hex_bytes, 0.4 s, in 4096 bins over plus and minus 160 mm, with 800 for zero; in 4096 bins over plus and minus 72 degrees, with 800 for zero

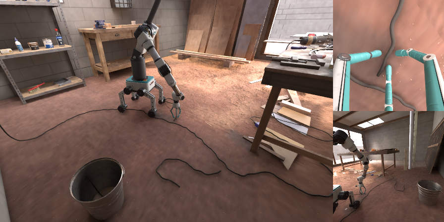R 85 997 1491, 0 100 0, 89 0 -46, 39, tips 0 -27 199, 22 13 199, -22 13 200. Base. Camera 1009, -1 52 85, 100 3 0

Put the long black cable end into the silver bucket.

7FF81E81B800800800CB680081C7FF7F27F77FC82D7E47F9800800800
